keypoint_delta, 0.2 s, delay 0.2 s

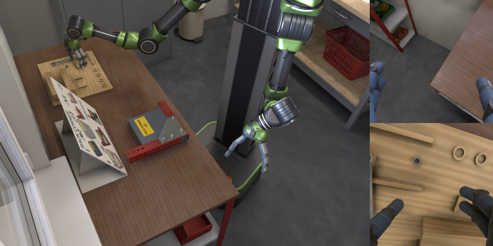R -510 1161 1455, 5 99 -10, 73 -10 -68, 80, tips 0 -49 146, 12 48 147, -12 48 147. L 269 1037 753, -27 77 -59, -84 11 52, 126, tips 0 75 145, 12 -74 147, -12 -74 147. Base. Camera 1229, 3 74 67, 100 -4 0

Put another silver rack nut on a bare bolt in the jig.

R445506505505492476475510561t500519484i500480484m500480484 L500500500500500500500500500 B500500500
